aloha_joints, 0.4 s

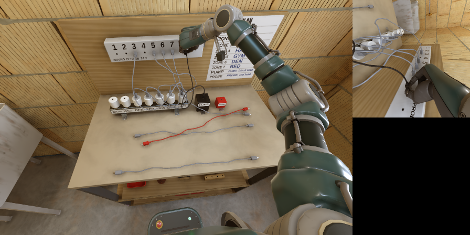R joints 77 40 -54 74 90 -61 -79, 726 -150 286, 70 0 -71, 0 100 0, 2, tips 17 35 124, 16 59 126, 6 45 64, -10 42 57, -22 41 52. Torso joints 748. Base. Head -9 52. Camera 126 -15 583, 61 -9 -79, -15 -99 0
[1.346, 0.699, -0.951, 1.300, 1.571, -1.056, -1.381, 0.02, 0.017, 0.035, 0.124, 0.016, 0.059, 0.126, 0.006, 0.045, 0.064, -0.010, 0.042, 0.057, -0.022, 0.041, 0.052, 0.748, 0.000, 0.000, 0.000, -0.152, 0.910]

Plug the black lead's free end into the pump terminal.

[1.353, 0.670, -0.947, 1.232, 1.579, -1.058, -1.427, 0.00, 0.018, 0.062, 0.112, 0.021, 0.031, 0.113, 0.006, 0.045, 0.064, -0.010, 0.043, 0.056, -0.022, 0.042, 0.052, 0.748, 0.000, 0.000, 0.000, -0.153, 0.909]
